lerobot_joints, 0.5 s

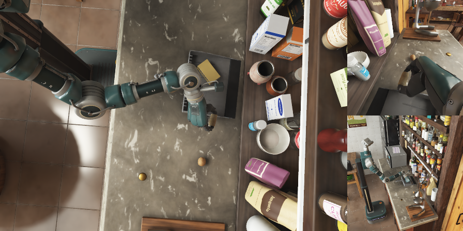R joints 32 19 -29 72 -19 -85 131, 663 -289 80, 57 -8 -82, -14 -99 0, 25, tips 15 18 124, 15 72 125, 6 45 63, -10 42 56, -22 41 51. Torso joints 896. Camera 513 -368 1048, 0 9 -100, 100 8 1
{"j1.pos": 31.8, "j2.pos": 18.8, "j3.pos": -29.0, "j4.pos": 72.0, "j5.pos": -19.0, "j6.pos": -85.1, "j7.pos": 130.9, "grip.pos": 26, "thumb_x.pos": 15.2, "thumb_y.pos": 18.4, "thumb_z.pos": 124.2, "index_x.pos": 14.6, "index_y.pos": 72.1, "index_z.pos": 125.4, "middle_x.pos": 6.4, "middle_y.pos": 44.7, "middle_z.pos": 63.2, "ring_x.pos": -10.5, "ring_y.pos": 42.3, "ring_z.pos": 56.2, "little_x.pos": -21.9, "little_y.pos": 41.5, "little_z.pos": 51.2, "t1.pos": 896.0}

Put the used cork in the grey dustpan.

{"j1.pos": 35.9, "j2.pos": 9.7, "j3.pos": -35.2, "j4.pos": 61.8, "j5.pos": -22.3, "j6.pos": -80.8, "j7.pos": 133.9, "grip.pos": 10, "thumb_x.pos": 16.0, "thumb_y.pos": 32.8, "thumb_z.pos": 121.3, "index_x.pos": 16.5, "index_y.pos": 56.8, "index_z.pos": 122.3, "middle_x.pos": 6.5, "middle_y.pos": 44.8, "middle_z.pos": 63.2, "ring_x.pos": -10.7, "ring_y.pos": 42.6, "ring_z.pos": 55.8, "little_x.pos": -21.5, "little_y.pos": 41.5, "little_z.pos": 51.2, "t1.pos": 895.7}
